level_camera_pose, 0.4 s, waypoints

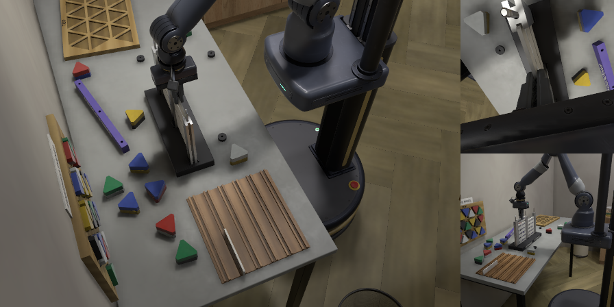R -151 951 854, 0 100 0, -93 0 -37, 4. Base. Camera 1167, -1 82 57, 100 1 0
R462738463500600500407500463004 B500500500

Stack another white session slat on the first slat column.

R462741463501600500407501463000
